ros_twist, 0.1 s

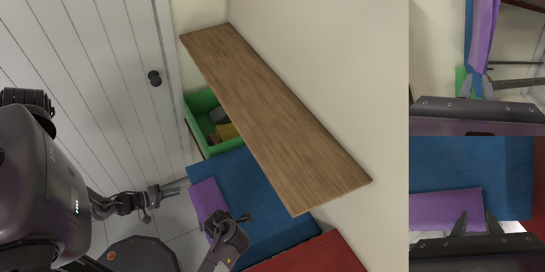R 470 -103 852, 17 14 -97, -1 -99 -15, 38. L 365 124 830, 96 0 -27, -27 0 -96, 18. Base. Camera 335 -364 1800, 20 58 -79, 93 -38 -5

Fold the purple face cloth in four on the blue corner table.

right_twist: {linear: {x: -0.004, y: 0.009, z: -0.060}, angular: {x: -0.08, y: 0.01, z: -0.01}}
right_gripper: {position: 0.038}
left_twist: {linear: {x: 0.000, y: 0.003, z: 0.000}, angular: {x: 0.00, y: 0.00, z: 0.00}}
left_gripper: {position: 0.018}
cmd_vel: {linear: {x: 0.000, y: 0.000}, angular: {z: 0.00}}
